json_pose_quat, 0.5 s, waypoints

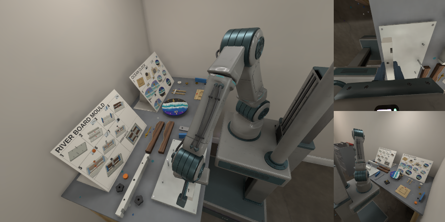R 237 386 122, -1 -28 -96, 100 8 -3, 22. Base. Camera 181 643 704, 35 -66 -66, -92 -39 -9
{"arm": {"position": [0.237, 0.386, 0.122], "rotation": [0.091, 0.670, 0.728, -0.107], "gripper": 0.022}, "base": [0.000, 0.000, 0.000]}

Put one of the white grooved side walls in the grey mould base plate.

{"arm": {"position": [0.236, 0.385, 0.111], "rotation": [0.096, 0.671, 0.728, -0.108], "gripper": 0.000}}
